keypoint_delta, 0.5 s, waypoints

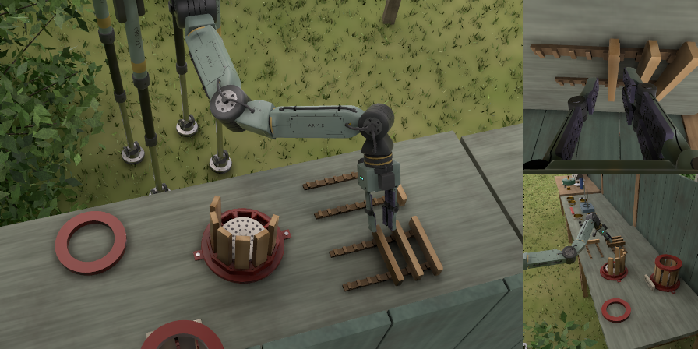R 334 1179 700, 15 82 -55, 95 3 30, 30. Base. Camera 2058, 4 82 57, 100 -5 0

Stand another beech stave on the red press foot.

R501542501502502501503499499 B500500500
